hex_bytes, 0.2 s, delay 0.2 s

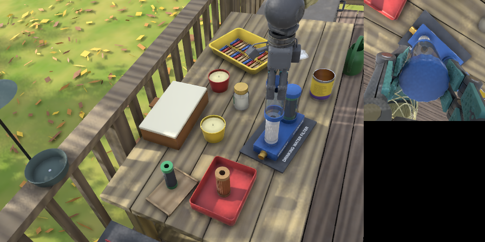R 182 605 687, 0 100 0, 24 0 97, 55. Base. Camera 889, -10 71 69, 99 14 0

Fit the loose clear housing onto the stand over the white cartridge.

7FC7F79BA800800800972800800800
